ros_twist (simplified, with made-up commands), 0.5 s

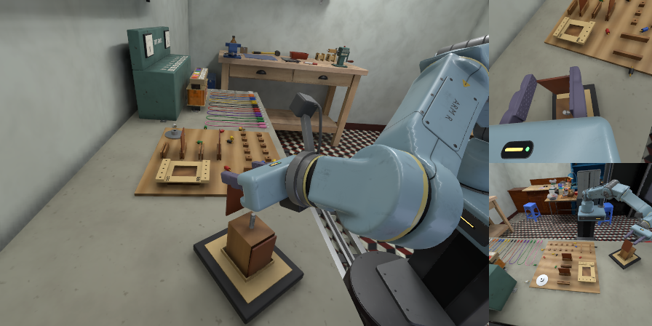R 751 213 182, 53 -77 -35, -83 -56 0, 48. Base. Camera 811 526 377, -11 -85 -51, -99 7 9

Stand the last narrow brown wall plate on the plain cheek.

twist: {linear: {x: 0.000, y: 0.000, z: -0.051}, angular: {x: 0.00, y: 0.00, z: 0.00}}
gripper: {position: 0.039}
cmd_vel: {linear: {x: 0.000, y: -0.001}, angular: {z: 0.000}}
